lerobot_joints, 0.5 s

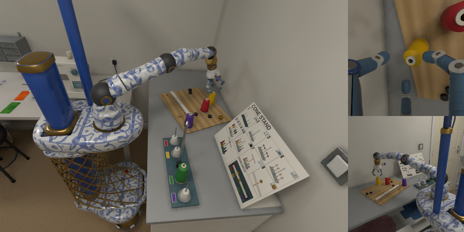R joints -23 67 22 31 -34 69 -116, 711 311 1003, 34 -3 -94, -84 43 -32, 61, tips 0 -38 146, 33 19 147, -33 19 146. Torso joints 577. Base. Camera 274 -671 1603, 13 74 -66, 99 -10 9
{"j1.pos": -23.4, "j2.pos": 66.8, "j3.pos": 22.2, "j4.pos": 31.2, "j5.pos": -33.8, "j6.pos": 68.7, "j7.pos": -116.3, "grip.pos": 43, "thumb_x.pos": 0.0, "thumb_y.pos": -38.1, "thumb_z.pos": 146.3, "index_x.pos": 33.4, "index_y.pos": 19.2, "index_z.pos": 146.9, "middle_x.pos": -33.0, "middle_y.pos": 19.2, "middle_z.pos": 146.3, "t1.pos": 577.4, "forward.pos": 0.0, "left.pos": 0.0, "turn_left.pos": 0.0}

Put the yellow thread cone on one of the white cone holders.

{"j1.pos": -24.2, "j2.pos": 68.6, "j3.pos": 21.8, "j4.pos": 29.3, "j5.pos": -34.2, "j6.pos": 67.6, "j7.pos": -116.6, "grip.pos": 43, "thumb_x.pos": 0.0, "thumb_y.pos": -38.2, "thumb_z.pos": 146.3, "index_x.pos": 33.4, "index_y.pos": 19.2, "index_z.pos": 146.8, "middle_x.pos": -32.5, "middle_y.pos": 18.6, "middle_z.pos": 146.2, "t1.pos": 577.5, "forward.pos": 0.0, "left.pos": 0.0, "turn_left.pos": 0.0}
